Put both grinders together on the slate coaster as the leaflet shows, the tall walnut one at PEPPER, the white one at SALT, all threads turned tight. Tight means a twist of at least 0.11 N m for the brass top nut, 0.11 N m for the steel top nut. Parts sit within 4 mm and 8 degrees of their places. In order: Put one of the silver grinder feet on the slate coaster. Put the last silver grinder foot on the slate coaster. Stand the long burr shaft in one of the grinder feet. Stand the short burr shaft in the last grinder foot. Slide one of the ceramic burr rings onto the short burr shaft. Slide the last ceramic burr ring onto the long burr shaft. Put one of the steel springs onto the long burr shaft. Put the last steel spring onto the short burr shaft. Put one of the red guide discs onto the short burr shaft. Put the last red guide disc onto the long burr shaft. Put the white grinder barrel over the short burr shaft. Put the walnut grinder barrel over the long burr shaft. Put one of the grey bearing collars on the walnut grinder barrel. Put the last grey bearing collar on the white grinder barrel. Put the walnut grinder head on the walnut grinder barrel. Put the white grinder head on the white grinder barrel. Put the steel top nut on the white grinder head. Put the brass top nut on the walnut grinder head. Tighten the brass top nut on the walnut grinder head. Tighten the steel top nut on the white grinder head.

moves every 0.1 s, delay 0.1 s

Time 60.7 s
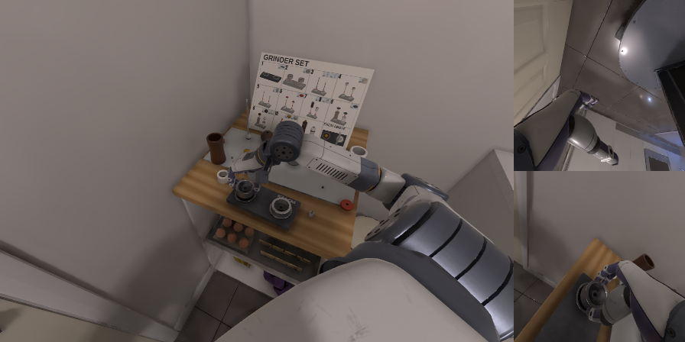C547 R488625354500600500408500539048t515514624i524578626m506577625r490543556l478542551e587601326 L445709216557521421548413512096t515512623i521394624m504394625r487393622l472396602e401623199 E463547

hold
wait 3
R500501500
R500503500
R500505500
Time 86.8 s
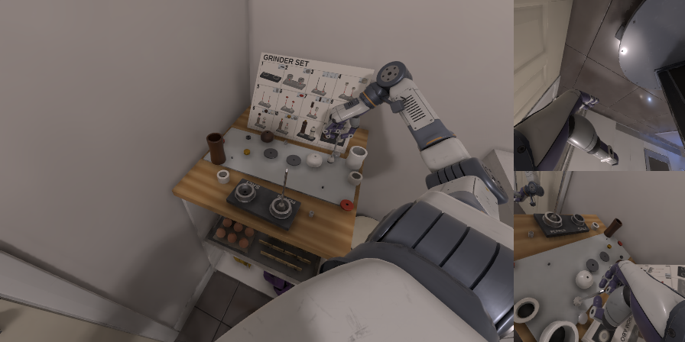C547 R564611395500600500400500504008t518531606i518564608m506543574r490540566l479539559e602585322 L445709216557521421548413512096t515512623i521394624m504394625r487393622l472396602e401623199 E463547

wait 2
Rt500505500i501495500
hold
Ri501495500
Ri500495500
Ri500495500
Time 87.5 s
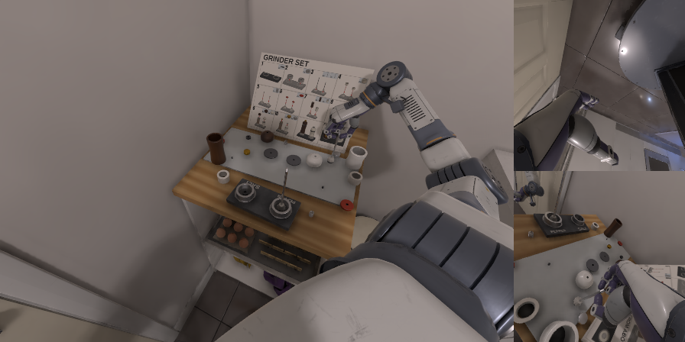C547 R564611395500600500400500504001t518535606i519559608m506543574r490540566l479539559e602585322 L445709216557521421548413512096t515512623i521394624m504394625r487393622l472396602e401623199 E463547

Rt500496500i500495500
Rt500497500
Rt500501499i500498498m500500499r500500499
Rt500505499i501497498m500500497r500500497l500500497
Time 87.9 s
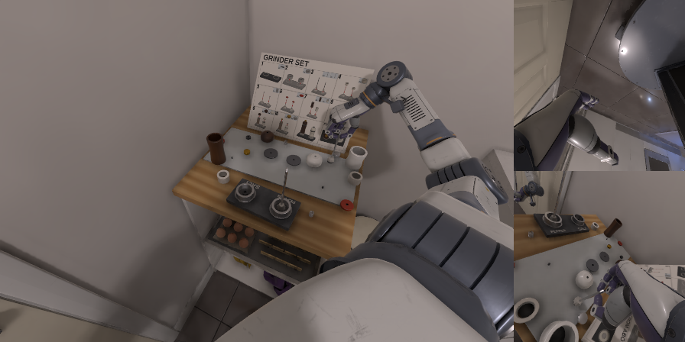C547 R564611395500600500400500504000t518534606i519554608m506543574r490540566l479539559e602585322 L445709216557521421548413512096t515512623i521394624m504394625r487393622l472396602e401623199 E463547

hold
Rt500503499m500500497r500500497
Rm500500497r500500497l501501498
Rm500500497l501501498
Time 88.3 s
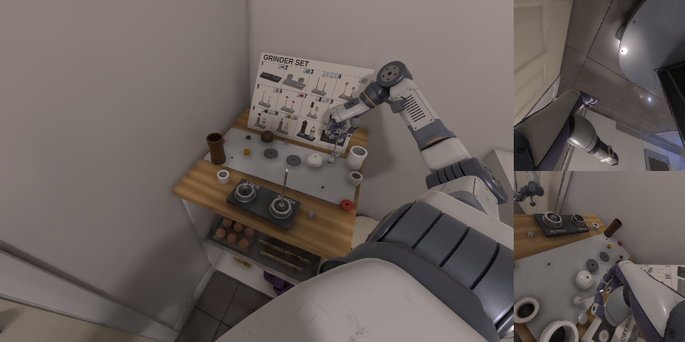C547 R564611395500600500400500504000t518536606i519553607m506543571r490540563l478540556e602585322 L445709216557521421548413512096t515512623i521394624m504394625r487393622l472396602e401623199 E463547

Rt500503499i500497499m500500497r500501498l500501498
Rr500501498l500500498
R500498500m500501498
R500485500r500501498
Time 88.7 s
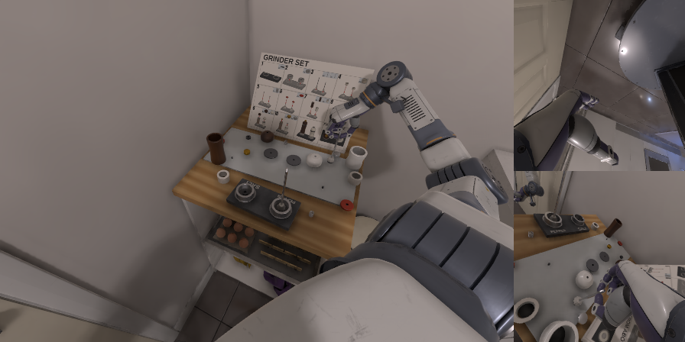C547 R564611395500600500400500504000t517536606i519553608m507544567r490541560l478541554e602585322 L445709216557521421548413512096t515512623i521394624m504394625r487393622l472396602e401623199 E463547

R500472500t501504498i501496498
R498467499m500500499
R495471498500499500500
R491480496500498500500
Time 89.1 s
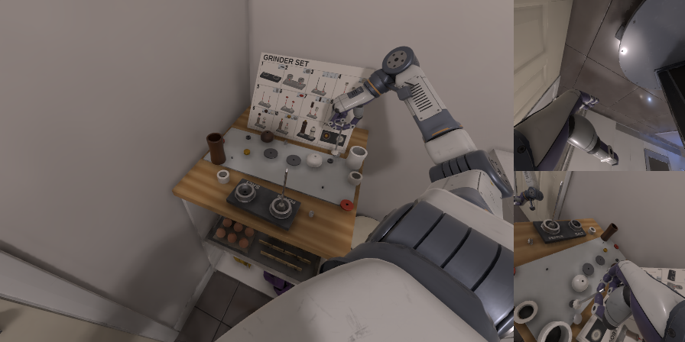C547 R564601395500600500400500504000t517536606i519552608m507544566r490542559l479540553e602581323 L445709216557521421548413512096t515512623i521394624m504394625r487393622l472396602e401623199 E463547

R487489493500497500500
R480496490500496500500
R474499487500496500500
R467500483500496500500e500503499
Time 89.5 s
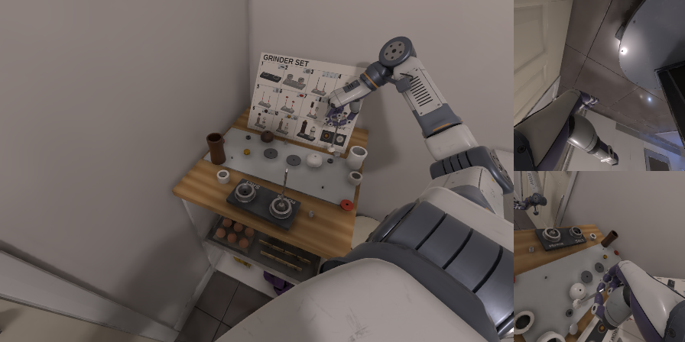C547 R557597392500600500400500500000t517536606i519552608m507544565r490542559l479540553e602579324 L445709216557521421548413512096t515512623i521394624m504394625r487393622l472396602e401623199 E463547

R461500480500496500500
R457500477499495500500
R454500476499495501500
R453499476500496501500
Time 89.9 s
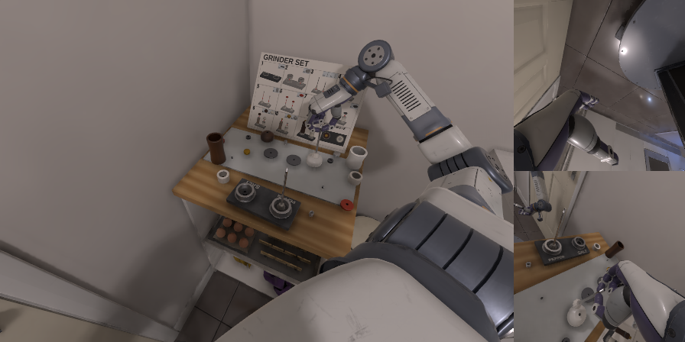C547 R541597384501600500400501493000t517536606i519552608m507544565r490542559l479540553e602580324 L445709216557521421548413512096t515512623i521394624m504394625r487393622l472396602e401623199 E463547

R451499475500497501500
R451499475500498501500
R451500475500498501500
R451500475500498501500
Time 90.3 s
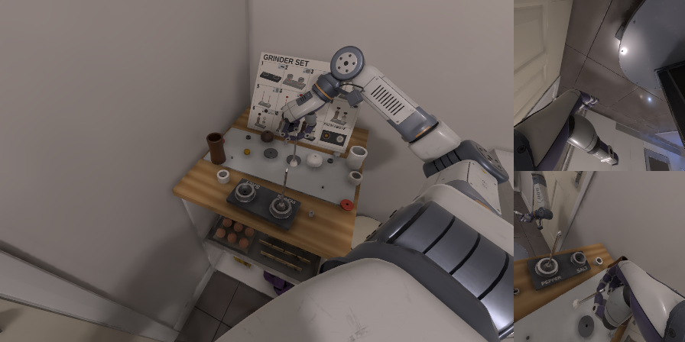C547 R522596373501600500401501489000t517536606i519552608m507544565r490542559l479540553e600578327 L445709216557521421548413512096t515512623i521394624m504394625r487393622l472396602e401623199 E463547

R452500476
R453499477500499501500
R455499478
R461499480
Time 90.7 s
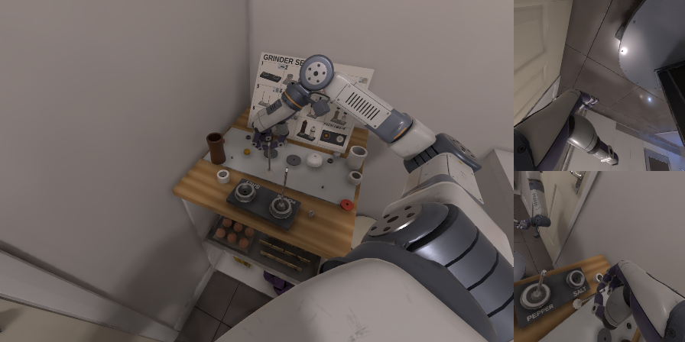C547 R503596363501600500401501487000t517536606i519552608m507544565r490542559l479540553e593579334 L445709216557521421548413512096t515512623i521394624m504394625r487393622l472396602e401623199 E463547

R466500482
R473500486
R479500490
R486502493
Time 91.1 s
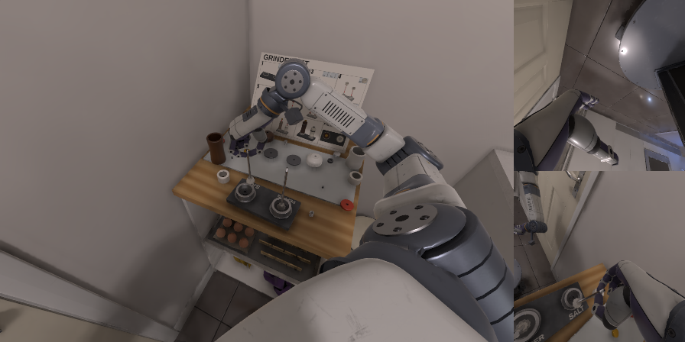C547 R490596357500600500401500487000t517536606i519552608m507544565r490542559l479540553e582585339 L445709216557521421548413512096t515512623i521394624m504394625r487393622l472396602e401623199 E463547

R491506495
R496514497
R498520499
R499515500
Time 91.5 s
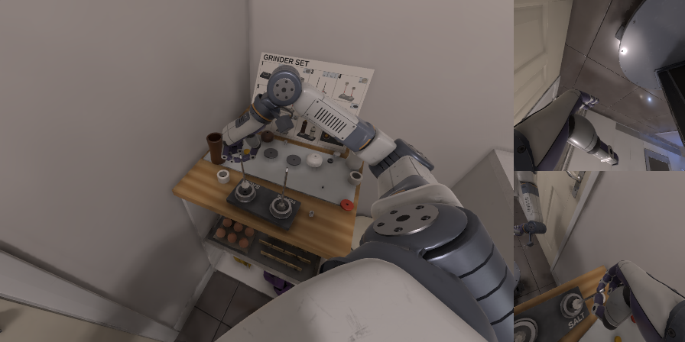C547 R486600355500600500401500487000t517536606i519552608m507544565r490542559l479540553e579588340 L445709216557521421548413512096t515512623i521394624m504394625r487393622l472396602e401623199 E463547

R500506500
hold
hold
hold
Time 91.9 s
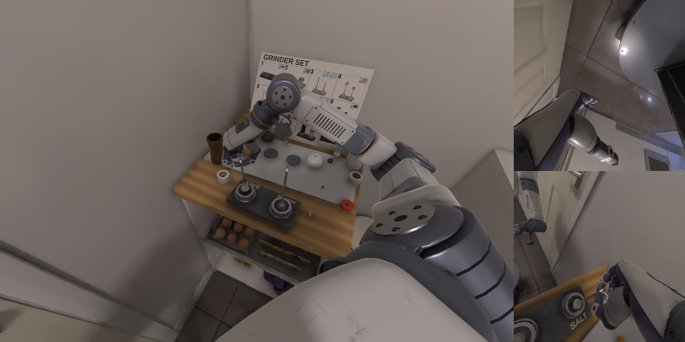C547 R486603355500600500401500487000t517536606i519552608m507544565r490542559l479540553e580589339 L445709216557521421548413512096t515512623i521394624m504394625r487393622l472396602e401623199 E463547

hold
hold
hold
hold
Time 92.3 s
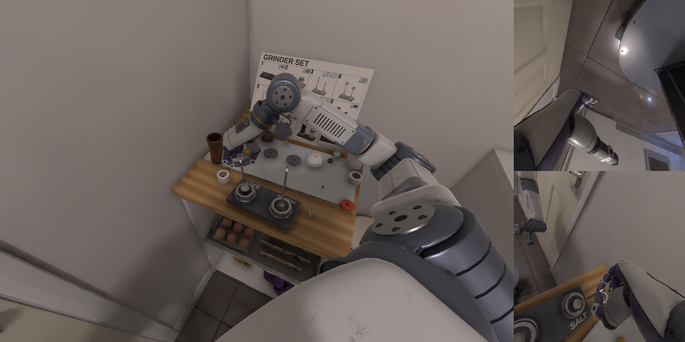C547 R486603355500600500401500487000t517536606i519552608m507544565r490542559l479540553e580589339 L445709216557521421548413512096t515512623i521394624m504394625r487393622l472396602e401623199 E463547

hold
hold
R500501499
R499501498
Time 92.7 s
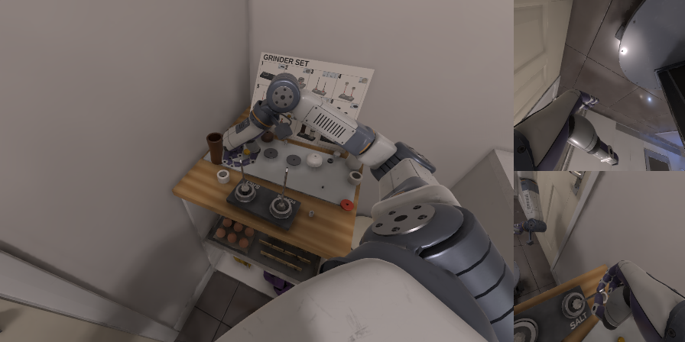C547 R486603355500600500401500487000t517536606i519552608m507544565r490542559l479540553e580589339 L445709216557521421548413512096t515512623i521394624m504394625r487393622l472396602e401623199 E463547

R499502498
R499502499
R500503499
R500503500
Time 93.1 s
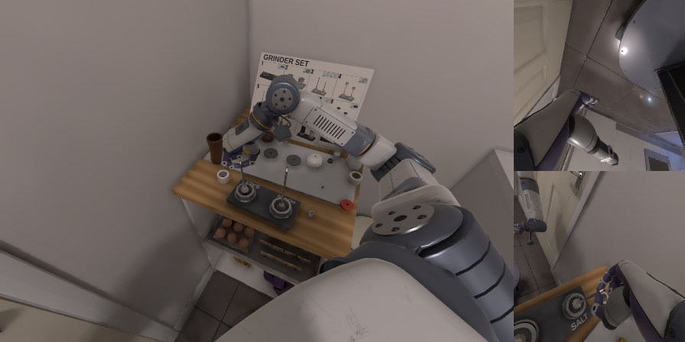C547 R486604354500600500401500487000t517536606i519552608m507544565r490542559l479540553e580589339 L445709216557521421548413512096t515512623i521394624m504394625r487393622l472396602e401623199 E463547

R500502500
R500502500
hold
R500502500
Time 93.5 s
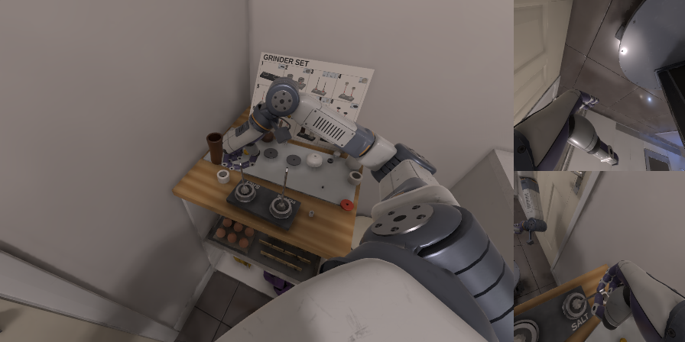C547 R486605354500600500401500487000t517536606i519552608m507544565r490542559l479540553e581589338 L445709216557521421548413512096t515512623i521394624m504394625r487393622l472396602e401623199 E463547

hold
R500502500
R500502500
R501502500
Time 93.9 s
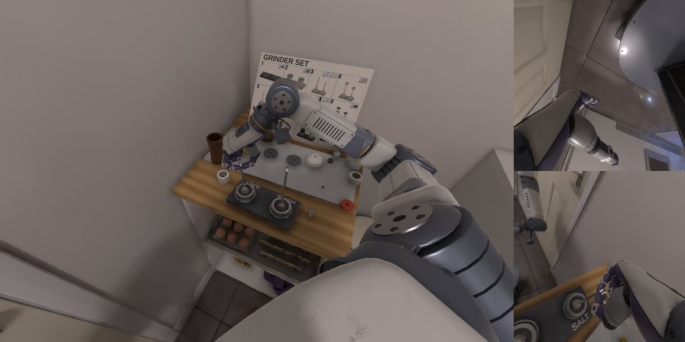C547 R486606354500600500401500487000t517536606i519552608m507544565r490542559l479540553e581590338 L445709216557521421548413512096t515512623i521394624m504394625r487393622l472396602e401623199 E463547

R503502501
R504503502
R504503502
R503502502
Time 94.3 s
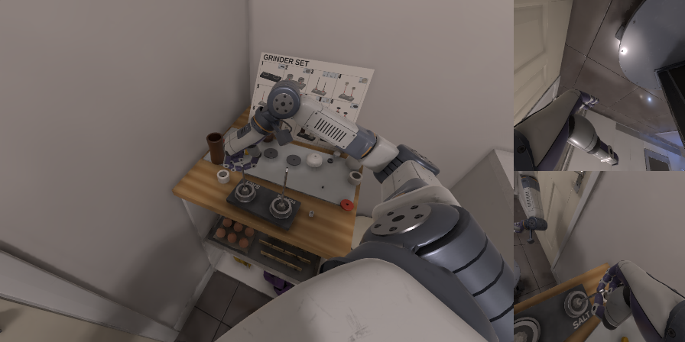C547 R487607355500600500401500487000t517536606i519552608m507544565r490542559l479540553e582590338 L445709216557521421548413512096t515512623i521394624m504394625r487393622l472396602e401623199 E463547

hold
hold
R500500500
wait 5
R499501500t501502499i500498499
Rt500501500i500499500
Rt500498500i500502500
Rt500496500i500504500
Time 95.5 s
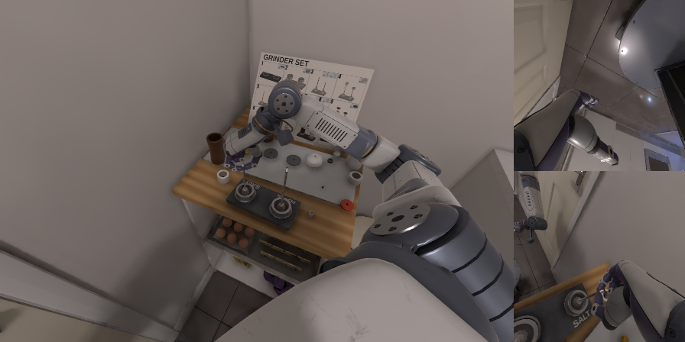C547 R487607355500600500401500487000t518535606i519553608m507544565r490542559l479540553e582589337 L445709216557521421548413512096t515512623i521394624m504394625r487393622l472396602e401623199 E463547

Rt500493501i499510500m500500501r500500501l500500501
Rt500493502i499510500m500499505r500500503l500500502
Rt500499500i499506500m500500506r500500504
Rm500500506
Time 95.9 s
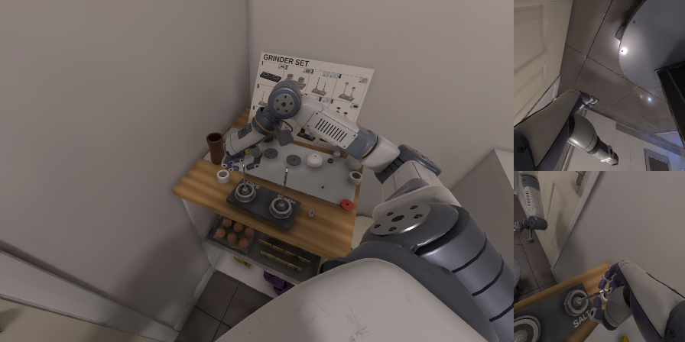C547 R487607355500600500401500487010t517528607i518563608m507544568r490541560l478540554e582589337 L445709216557521421548413512096t515512623i521394624m504394625r487393622l472396602e401623199 E463547

R500496500m500500504r500500502l500500502
R500485500r500500502
R500476500m500500502r500500502
R500475500r500500502l500500502
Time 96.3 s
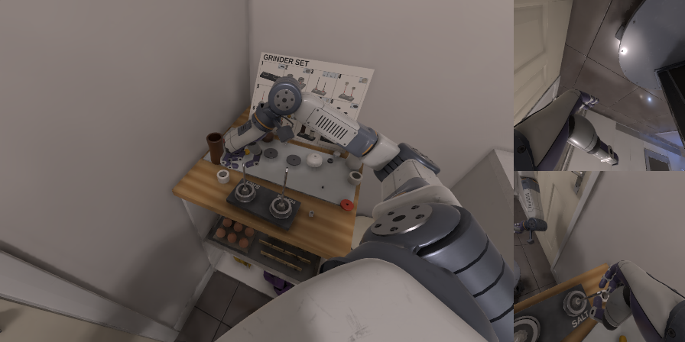C547 R487603355500600500401500487008t518531606i518563608m507544573r490541564l478540557e582589338 L445709216557521421548413512096t515512623i521394624m504394625r487393622l472396602e401623199 E463547

R500480499
R500490500r500499501
Rr500499501
Rl501499501
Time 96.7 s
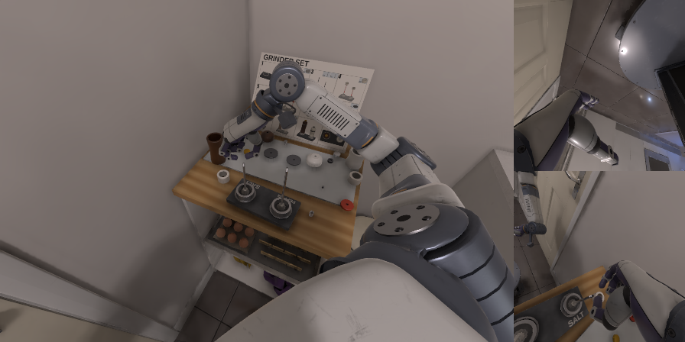C547 R487597355500600500401500487008t518531606i518563608m507544574r490541565l478540558e580586340 L445709216557521421548413512096t515512623i521394624m504394625r487393622l472396602e401623199 E463547

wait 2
Rt500498503i499503504m499500502
Rt500489512i499514514m499502517
Rt500473518i500529517m498522540
Rt499464514i505536511m499545546
